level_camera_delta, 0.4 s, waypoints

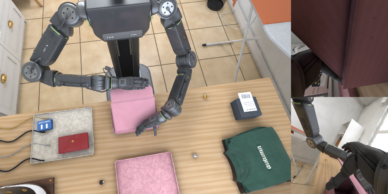R -14 843 409, 66 72 20, 75 -64 -17, 81, tips 13 -22 97, 18 100 98, 3 101 99, -11 101 95, -23 97 79. L 28 973 174, -18 70 -69, 98 19 -7, 81, tips 12 11 103, 18 -89 104, 3 -89 105, -10 -90 102, -24 -88 86. Base. Camera 1035, 2 93 37, 100 -2 0

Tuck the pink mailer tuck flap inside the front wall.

R503492499503498499500t500500500i500500500m500500500r500500500l500501499 L500500500500500500491t501490503i500504502m500503500r500500500l500501500 B500500500
